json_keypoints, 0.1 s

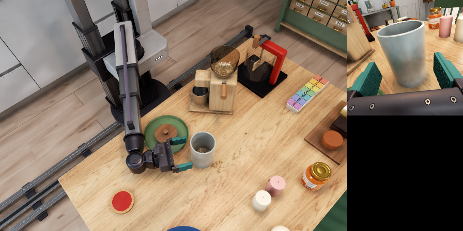R 740 -209 79, 50 87 -1, 87 -50 0, 94. Camera 1071 -463 954, -46 31 -83, 65 75 -8
{"arm": {"points": [679.9, -312.5, 79.8, 690.5, -180.2, 79.0, 789.0, -236.9, 78.5]}}

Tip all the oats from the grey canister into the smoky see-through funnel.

{"arm": {"points": [679.9, -312.5, 71.8, 690.5, -180.2, 71.9, 789.0, -236.9, 71.4]}}
